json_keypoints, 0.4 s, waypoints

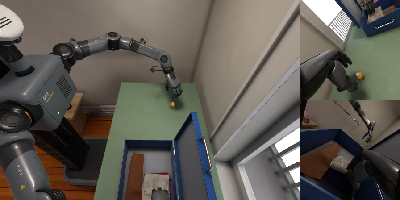R 595 -360 79, 0 22 -98, -1 98 22, 0, tips 16 37 124, 24 53 125, 6 54 125, -13 48 121. L 675 206 137, 2 0 -100, -59 81 -1, 60, tips 16 -9 124, 27 -85 125, 6 -85 124, -16 -85 121. Base. Camera 585 -450 825, -5 65 -76, 100 5 -2
{"right": {"points": [594.6, -386.9, 195.9, 595.1, -370.2, 76.7, 594.8, -350.7, 81.1], "thumb": [16.5, 37.4, 124.3], "index": [24.0, 53.5, 125.1], "middle": [5.6, 54.1, 125.0], "ring": [-12.6, 47.9, 121.1]}, "left": {"points": [673.5, 205.3, 257.5, 652.0, 238.2, 137.2, 698.8, 173.5, 137.7], "thumb": [16.3, -8.7, 123.6], "index": [27.0, -85.1, 124.9], "middle": [5.6, -85.1, 124.5], "ring": [-16.0, -85.3, 121.3]}, "base": [0.0, 0.0, 0.000]}

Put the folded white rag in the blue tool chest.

{"right": {"points": [595.1, -389.2, 193.8, 595.7, -373.1, 74.5, 595.4, -353.6, 78.8], "thumb": [19.4, 60.4, 115.5], "index": [23.0, 41.3, 120.1], "middle": [5.6, 47.5, 121.9], "ring": [-13.1, 48.1, 121.0]}, "left": {"points": [673.4, 205.3, 257.5, 651.7, 238.3, 137.3, 698.8, 173.3, 137.8], "thumb": [16.2, -8.5, 123.6], "index": [27.2, -85.3, 124.9], "middle": [5.6, -84.9, 124.4], "ring": [-16.4, -85.1, 121.3]}, "base": [-0.1, 0.0, 0.000]}
